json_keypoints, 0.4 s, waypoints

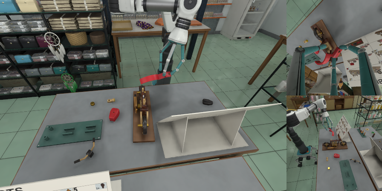R 634 -227 1049, 16 -26 -95, 88 47 3, 50, tips 0 -39 199, 25 12 201, -24 13 201. Base. Camera 1154 -423 1411, -71 11 -69, 15 99 0
{"arm": {"points": [615.0, -196.4, 1163.4, 603.5, -243.3, 1048.1, 665.2, -210.8, 1049.9], "thumb": [0.0, -38.7, 199.4], "index": [24.9, 12.5, 200.6], "middle": [-24.4, 12.6, 200.9]}, "base": [0.0, 0.0, 0.000]}

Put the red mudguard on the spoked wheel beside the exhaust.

{"arm": {"points": [622.3, -220.4, 1163.6, 607.8, -253.8, 1046.0, 658.8, -271.2, 1057.6], "thumb": [0.0, -38.9, 199.5], "index": [2.3, 9.8, 194.8], "middle": [-2.5, 9.9, 195.0]}, "base": [0.0, -0.1, 0.000]}
